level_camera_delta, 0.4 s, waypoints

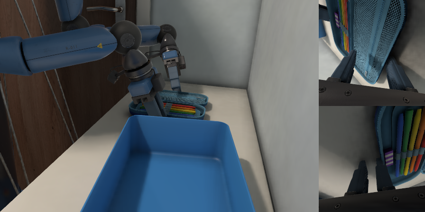R 12 291 681, 39 91 13, 25 -23 94, 20. L 69 279 883, 17 70 -69, 18 67 72, 60. Base. Camera 317, 2 36 93, 100 -4 0

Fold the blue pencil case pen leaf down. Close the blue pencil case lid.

R500501502500500500501 L500481498499501500499 B500500500
